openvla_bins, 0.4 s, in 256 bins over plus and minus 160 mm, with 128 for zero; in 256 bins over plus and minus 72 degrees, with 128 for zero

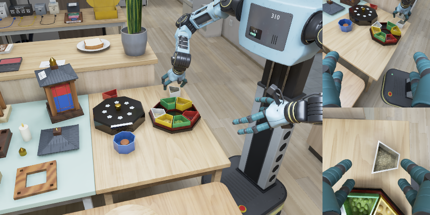R 60 -123 1420, -16 41 90, 95 -17 24, 75, tips 19 -46 131, 19 46 131, -19 45 131, -19 -45 131. L 284 25 866, -54 8 84, 69 -53 49, 112, tips 19 66 131, 19 -66 131, -19 -66 131, -19 66 131. Base. Camera 1611, 0 -82 -57

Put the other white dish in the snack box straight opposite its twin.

133 118 156 127 138 135 170 128 128 128 128 128 128 128 128 128 128 128 128 128 128 128 128 128 128 255 128 128 128 128 128 128 128 128 128 128 128 128 128 128 128
